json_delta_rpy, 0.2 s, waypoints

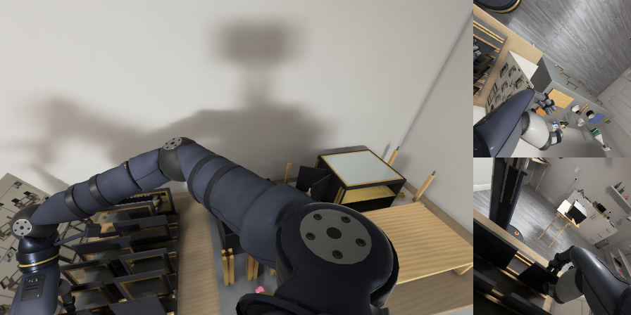R 495 -35 135, 0 0 -100, -66 75 0, 18, tips 15 30 124, 24 63 125, 6 63 125, -10 40 66, -21 39 60. L 660 197 415, 89 44 -14, 12 6 99, 36, tips 15 -21 124, 24 -73 125, 7 -72 125, -10 -40 66, -21 -39 59. Base. Head -60 36. Camera 95 -75 686, 41 -70 -59, -86 -51 0

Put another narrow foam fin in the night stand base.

{"right": {"position": {"x": 0.0, "y": -0.2, "z": -1.3}, "rotation": {"roll": -0.2, "pitch": 0.0, "yaw": 0.0}, "ring": {"ring_x": 0.0, "ring_y": -0.1, "ring_z": 0.0}, "little": {"little_x": -0.1, "little_y": 0.2, "little_z": -0.6}}, "left": {"position": {"x": -0.2, "y": -0.2, "z": 0.1}, "thumb": {"thumb_x": 0.2, "thumb_y": -0.3, "thumb_z": -0.2}, "ring": {"ring_x": -0.1, "ring_y": 0.1, "ring_z": 0.0}, "little": {"little_x": -0.3, "little_y": -0.1, "little_z": -0.7}}}
